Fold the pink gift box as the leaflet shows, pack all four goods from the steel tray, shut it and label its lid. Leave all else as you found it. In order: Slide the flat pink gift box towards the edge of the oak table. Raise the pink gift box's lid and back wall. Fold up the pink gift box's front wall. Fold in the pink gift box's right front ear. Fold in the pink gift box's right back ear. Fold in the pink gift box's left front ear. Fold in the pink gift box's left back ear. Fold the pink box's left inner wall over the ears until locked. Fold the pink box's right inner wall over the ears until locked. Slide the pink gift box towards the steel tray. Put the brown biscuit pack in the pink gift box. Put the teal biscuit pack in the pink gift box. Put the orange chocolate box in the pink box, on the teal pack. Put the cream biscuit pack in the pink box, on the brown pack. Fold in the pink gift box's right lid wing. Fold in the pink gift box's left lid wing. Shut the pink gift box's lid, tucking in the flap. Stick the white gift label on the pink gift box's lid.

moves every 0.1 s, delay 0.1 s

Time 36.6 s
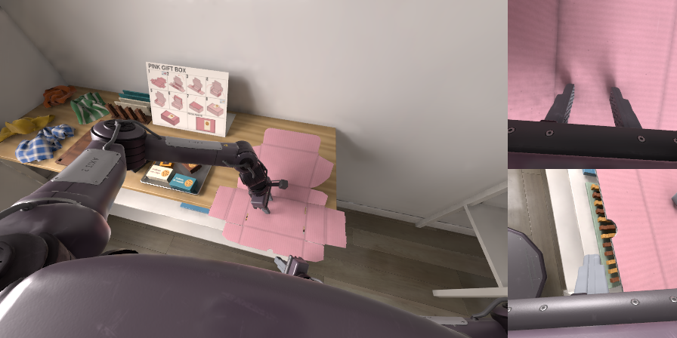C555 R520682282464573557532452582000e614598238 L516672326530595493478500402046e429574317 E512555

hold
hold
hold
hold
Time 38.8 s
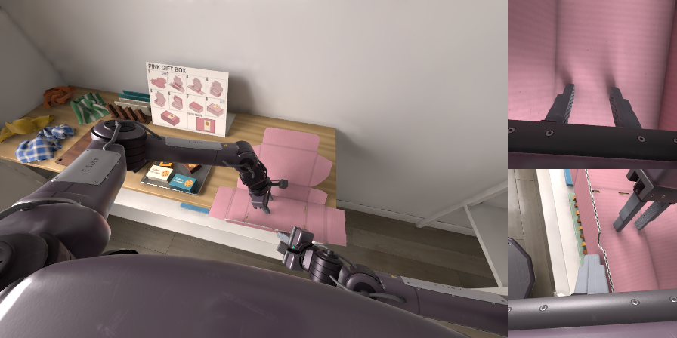C555 R524662298464574556531453582000e622585242 L516672326530595494479500402046e429574317 E512555

R504503521
R504505517
R503504513
hold
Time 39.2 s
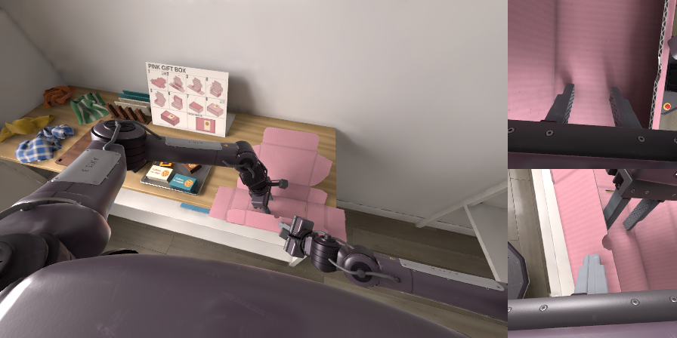C555 R525664305463574556531453582000e621585244 L516672326530595494479500402046e429574317 E512555

hold
hold
R501500504
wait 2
R499494493e502497500
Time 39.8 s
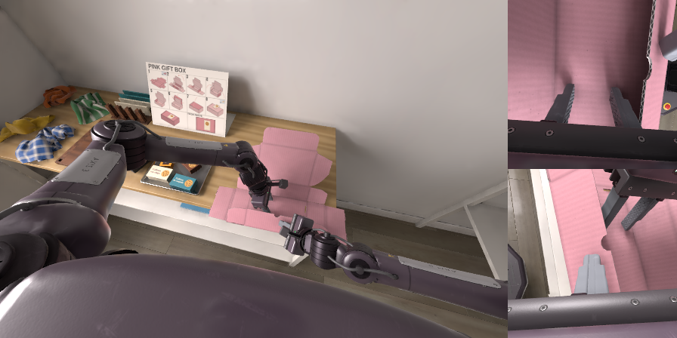C555 R525664306463574556531453582000e621585244 L516672326530595494479500402046e429574317 E512555

R496489482
R494493474
R495500471
R502505467499499501500
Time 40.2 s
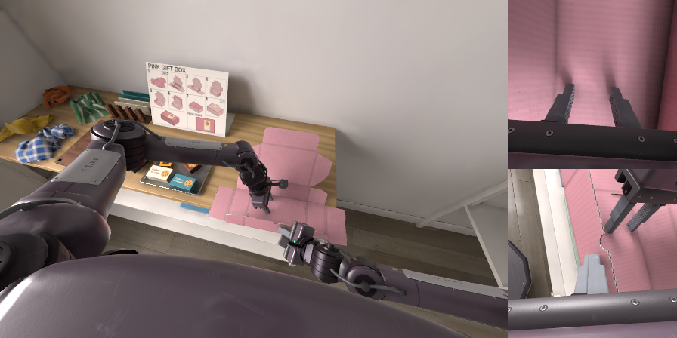C555 R523661296464574557532452582000e622585241 L516672326530595494479500402046e429574317 E512555

R511507464498499503500
R523508469497499504500
R532508476496498504500
R539507485495497504500
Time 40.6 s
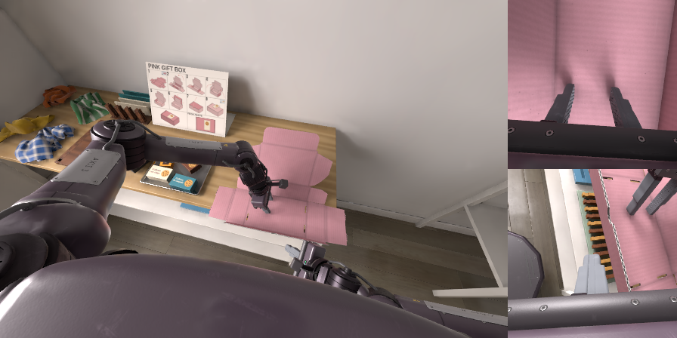C555 R533664283459574553532457585000e627577229 L516672326530595494479500402046e429574317 E512555

R543506491494497503500
R545506493494498503500
R542505493494498504500
R525503496
